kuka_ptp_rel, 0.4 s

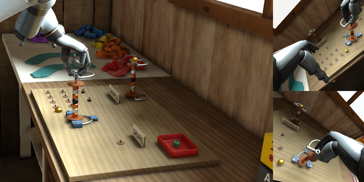R joints 119 41 -105 121 70 -73 120, 517 54 199, 6 0 -100, 98 -18 6, 13, tips 16 31 124, 25 61 125, 6 61 125, -13 42 56. L joints 14 39 16 144 52 -115 23, 441 300 240, -1 0 -100, -99 16 1, 96, tips 17 13 122, 29 -106 123, 6 -107 125, -18 -107 121. Torso joints 671. Base. Camera 116 -1359 630, 39 87 -32, 92 -39 7

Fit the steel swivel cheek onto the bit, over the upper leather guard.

R: PTP_REL {A1 -0.41, A2 -0.39, A3 -0.28, A4 -0.15, A5 -0.58, A6 0.12, A7 0.40}
R: GRIP(0.0)
